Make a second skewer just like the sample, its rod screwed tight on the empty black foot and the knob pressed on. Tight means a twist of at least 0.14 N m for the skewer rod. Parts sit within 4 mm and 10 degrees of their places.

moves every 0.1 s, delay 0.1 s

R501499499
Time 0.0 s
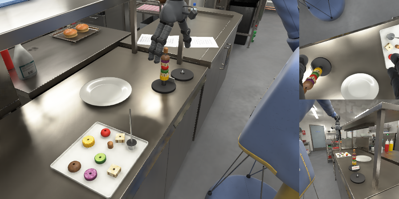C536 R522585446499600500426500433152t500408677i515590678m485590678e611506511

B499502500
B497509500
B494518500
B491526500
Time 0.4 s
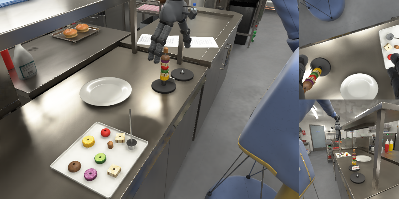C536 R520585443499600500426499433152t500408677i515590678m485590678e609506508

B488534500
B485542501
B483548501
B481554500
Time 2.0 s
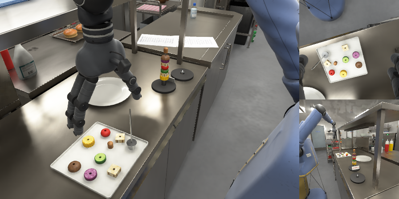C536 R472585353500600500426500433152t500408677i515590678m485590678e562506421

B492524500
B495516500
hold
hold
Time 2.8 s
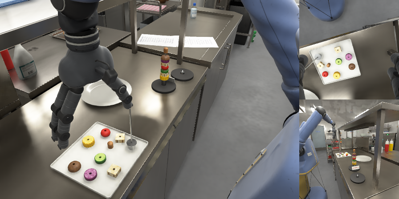C536 R469585349500600500426500433152t500408677i515590678m485590678e558506414

hold
hold
R505506506501497501500t500507500i500493500m500493500e508497508
R510514513502494503500t500512500i500488500m500488500e518492517
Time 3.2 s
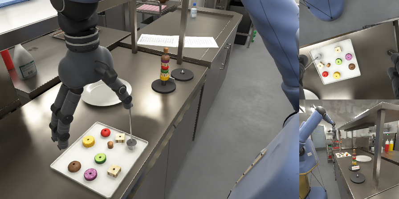C536 R470587351499600501428500430151t500412677i515586679m485586679e560505415

R515521523502491505500t500511500i500489500m500489500e530487525
R519527529502488506500t500509499i500490499m500490499e534489533
R523531533502486507500t500507499i500489499m500489499e529499545
R523534534502485508500t500506500i500489500m500489500e523508553
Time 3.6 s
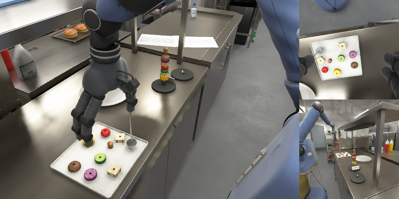C536 R478600363489599504442497418123t500425676i515571678m485571678e572501428

R521534535501485508500t500506500i500488500m500488500e522512554
R521533534501486508500t500507500i500487500m500487500e523514552
R522533533501486508500t500508500i500488500m500488500e524516552
R522534533501486507500t500508500i500488500m500488500e524519551
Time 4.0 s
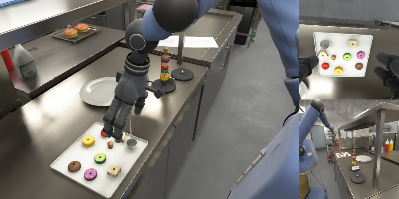C536 R487615379476597502462493408101t500433677i515557678m485557678e583507450

R522534534500486507500t500509500i500488500m500488500e526522552
R522535534500486507500t500509500i500488500m500488500e528526553
R521534535499486508500t500510500i500488500m500488500e530530554
R519535534499486508500t500510500i500488500m500488500e531534553
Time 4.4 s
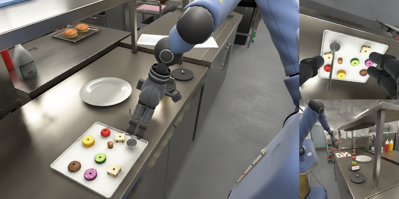C536 R496630394465594496484489402076t500444677i515542678m485542678e595518472

R511536529499488506500t500510500i500490500m500490500e522536546
R501537522499491505500t500511500i500495500m500495500e508537536
R487534512499495503500t500512500i500497500m500497500e491530522
R478529504500498501500t500512500
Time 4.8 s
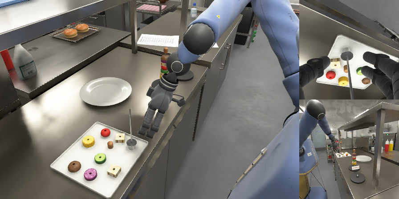C536 R495646403461591490496487401055t500458677i515535678m485535678e598532487

R478521499t500502499i500496499m500496499
R485514499t500509498i500490498m500490498
R493506500t500503500i500498500m500498500
Rt500511498i500495499m500495499
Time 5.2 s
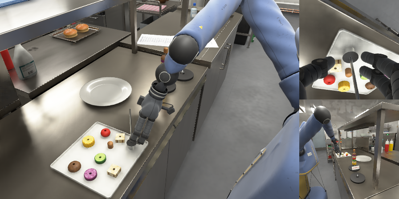C536 R489651403461591490496487401041t500465676i515529677m485529677e591536488

R500499498t500500501i500505501m500505501
hold
hold
hold
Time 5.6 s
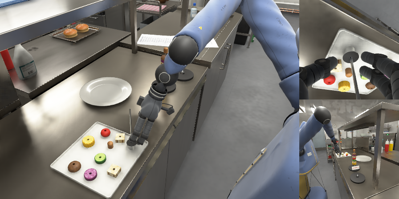C536 R489651403461591490496488401046t500465677i515533678m485533678e590536487

R500498498t500499500
R500498497
hold
hold
hold
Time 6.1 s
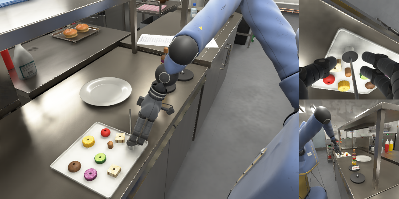C536 R489651402461591490496488401046t500465676i515533678m485533678e590536487

R494504498
R489510496
R488515496
R490516497e487510500
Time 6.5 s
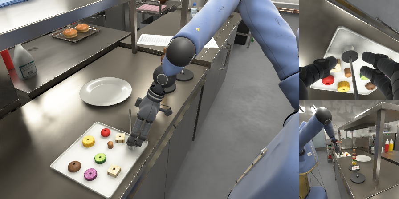C536 R486654402461591490496487401046t500465676i515533678m485533678e585539487

R493515497
R495512497
R497506498
R499502498
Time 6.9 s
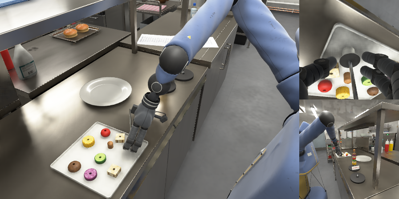C536 R483660401461591490496488401046t500465676i515533678m485533678e581542486

hold
hold
Rt500504501i500498501
Rt500502501
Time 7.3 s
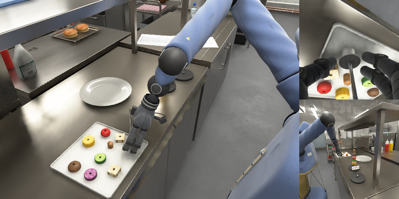C536 R483660401461591490496488401044t500466677i515533678m485533678e581542486

Rt500503501
Rt500503501i500498501
Ri500498501
Rt500503501i500498501
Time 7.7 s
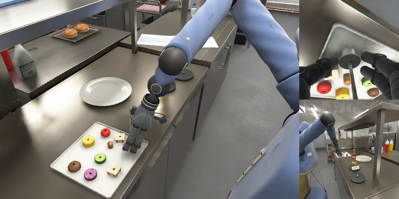C536 R483660401461591490496488401041t500469678i515531679m485533678e581542486

Rt500503501i500498501
Rt500504501i500498501
Rt500504500i500497501
Rt500505499i500497500
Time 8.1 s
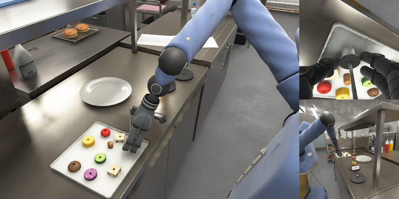C536 R483660401461591490496488401035t500473679i515528681m485533678e581542486

Rt500506499i500496500
Rt500506499i500496499
R501497499t500496498i500500497m500494500
R505488499t500486497i500509497m500501500
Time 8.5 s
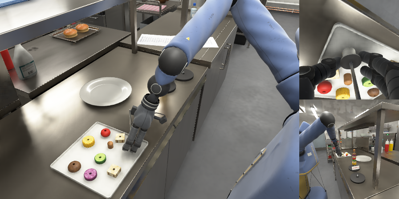C536 R483660401461591490496488401032t500474678i515526679m485531678e581542486

R510477499t500484497i500510497
R517464500t500488498i500510498m500503500e529480501
R519460501t500497500i500503500e534478500
R512476501t500503501i500500501
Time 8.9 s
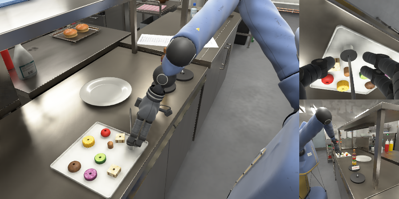C536 R490645402460591490496488401052t500461676i515536677m485534678e592534486

R502498500i500498501
R495513500500499499500
R493516499
R496510498
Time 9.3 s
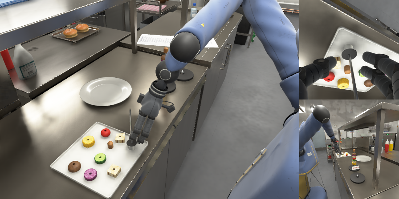C536 R488651402461592490497488401047t500464676i515534678m485534678e590536487

hold
hold
hold
R495505499
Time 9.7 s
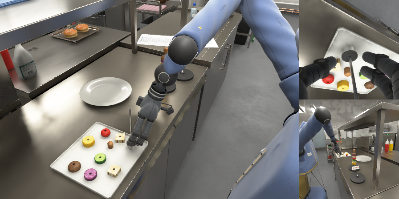C536 R488651402461591490497488401047t500464676i515534678m485534678e590536487

R490511498
R489515497e486509500
R490516497
R493514497
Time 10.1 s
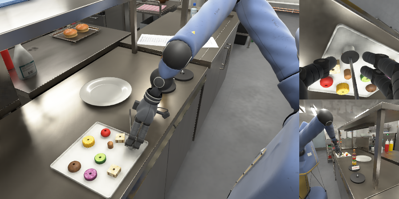C536 R484658402461592490497488401047t500464676i515534678m485534678e584539486

R495512497
R497506498
hold
hold
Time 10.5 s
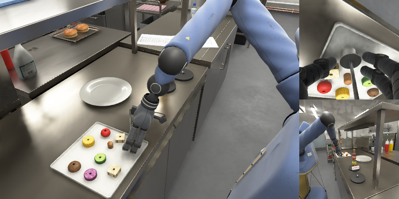C536 R483660401461591490497488401047t500464676i515534678m485534678e581542487

Rt500503501i500498501
hold
R500500499i500498501
Rt500503501i500498501
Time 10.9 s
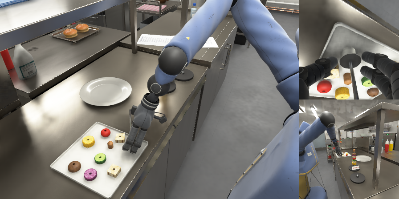C536 R483660401461591490497488401044t500467677i515533679m485534678e581542487

Ri500498501
Rt500503501i500498501
R500499498t500503501i500498501
Rt500503501i500498501
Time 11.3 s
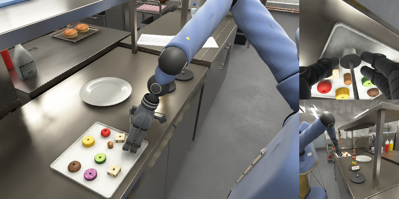C536 R483660401461591490497488401040t500470678i515531680m485534678e581542487

Rt500504500i500497500
Rt500505500i500497500
Rt500505499i500496500
Rt500505499
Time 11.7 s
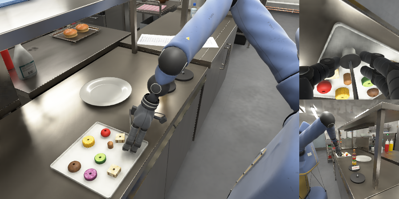C536 R483660401461591490497488401033t500475679i515527680m485534678e581542487

R500498499t500506499i500496500
R500491499i500496499
R500482498i500495499
R500475498t500505499e512487497
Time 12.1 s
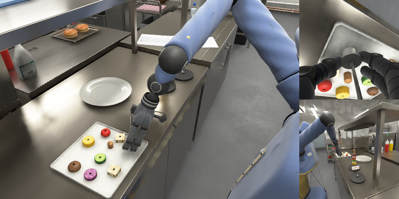C536 R483656401461591490497488401030t500478678i515527681m485534678e583540486

R501472500e515486498
R507473509t500505499e524489505
R513476520t500505499e534494513
R520484531500499500500e542502520
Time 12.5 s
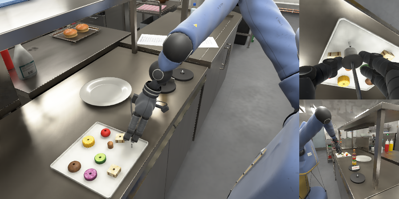C536 R487645407460591490497488401028t500480678i515527681m485534678e593535487

R525493537e547509525
R527498540500499500500e549512526
R527498540500499500500e550513524
R527498540e551514521
